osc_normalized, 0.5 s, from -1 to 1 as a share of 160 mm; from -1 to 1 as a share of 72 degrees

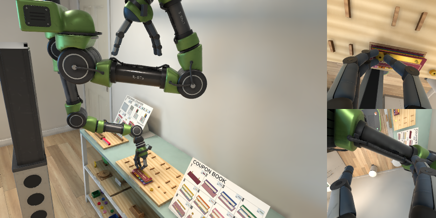R 233 -343 1628, 0 0 -100, 100 0 0, 126, tips 0 -75 146, 12 74 147, -12 74 147. L 451 52 864, -1 6 -100, 23 -97 -6, 9, tips 0 13 145, 12 -14 146, -12 -12 145. Base. Camera -65 -999 1707, 50 79 -35, 86 -51 6

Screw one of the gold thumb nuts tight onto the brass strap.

[0.002, 0.001, 0.000, 0.000, 0.000, 0.000, -1.00, 0.000, 0.000, 0.000, 0.000, 0.000, 0.000, 0.000, 0.000, 0.000, -0.024, 0.023, -0.002, 0.001, -0.002, -0.829, 1.00, 0.000, 0.000, 0.000, 0.000, 0.000, 0.000, 0.000, 0.000, 0.000, 0.000, 0.000, 0.000]
